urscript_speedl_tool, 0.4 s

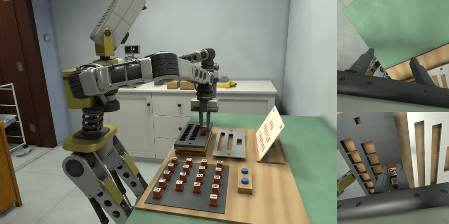R 140 370 1034, 0 100 0, 96 0 -26, 16. L 198 295 1337, 0 100 0, 56 0 -83, 80. Base. Camera 448, -1 28 96, 100 5 0

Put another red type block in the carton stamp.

speedl(in_tool([0.000, -0.001, 0.006, 0.00, 0.00, 0.00]), a=5) # right
rq_move(183) # right
speedl(in_tool([0.000, 0.000, 0.000, 0.00, 0.00, 0.00]), a=5) # left
rq_move(70) # left
set_base([0.000, 0.000, 0.000])
